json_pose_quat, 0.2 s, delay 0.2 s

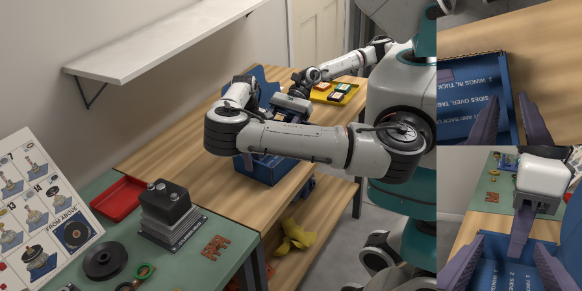R 444 52 107, 10 89 -44, 99 -10 4, 74. L 466 110 59, 0 1 -100, 11 99 1, 29. Base. Camera -83 849 761, 56 -61 -56, -79 -59 -15
{"right": {"position": [0.444, 0.052, 0.107], "rotation": [0.345, -0.622, -0.576, -0.403], "gripper": 0.074}, "left": {"position": [0.466, 0.110, 0.059], "rotation": [0.000, 0.058, 0.998, 0.003], "gripper": 0.029}, "base": [0.000, 0.000, 0.000]}

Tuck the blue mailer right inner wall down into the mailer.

{"right": {"position": [0.427, -0.017, 0.122], "rotation": [0.158, -0.520, -0.767, -0.341], "gripper": 0.056}, "left": {"position": [0.472, 0.124, 0.094], "rotation": [-0.001, 0.057, 0.998, 0.003]}}
